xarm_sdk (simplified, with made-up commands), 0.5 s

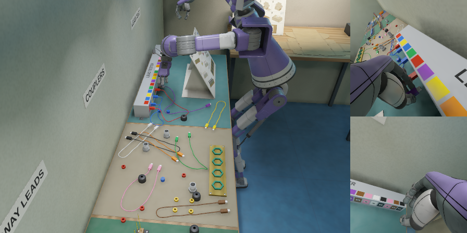R 431 -239 333, 1 0 -100, 94 -34 1, 23, tips 15 28 124, 24 65 125, 6 66 125, -10 40 66. L 517 124 56, 0 0 -100, -6 -100 0, 8, tips 15 -36 124, 23 -59 125, 6 -58 125, -10 -43 56. Base. Camera 282 1612 966, 9 -79 -60, -99 -10 -1
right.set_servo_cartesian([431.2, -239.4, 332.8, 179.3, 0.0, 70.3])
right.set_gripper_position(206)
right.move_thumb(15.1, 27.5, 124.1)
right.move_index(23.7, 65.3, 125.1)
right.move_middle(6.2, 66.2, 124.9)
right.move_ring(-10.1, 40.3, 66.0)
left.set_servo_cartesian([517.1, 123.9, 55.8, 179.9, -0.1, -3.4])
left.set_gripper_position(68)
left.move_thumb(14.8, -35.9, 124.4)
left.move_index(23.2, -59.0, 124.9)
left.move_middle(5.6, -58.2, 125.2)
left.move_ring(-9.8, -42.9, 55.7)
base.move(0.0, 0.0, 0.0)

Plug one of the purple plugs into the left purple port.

right.set_servo_cartesian([431.5, -239.3, 332.6, 179.4, 0.0, 70.3])
right.set_gripper_position(205)
right.move_thumb(15.2, 27.5, 124.1)
right.move_middle(6.7, 66.1, 125.1)
right.move_ring(-10.3, 40.3, 66.0)
left.set_servo_cartesian([525.1, 124.9, 56.9, 179.9, -0.2, -1.6])
left.set_gripper_position(0)
left.move_thumb(15.9, -54.8, 117.4)
left.move_index(21.9, -50.1, 121.8)
left.move_middle(5.2, -47.5, 120.3)
left.move_ring(-9.8, -43.0, 55.6)
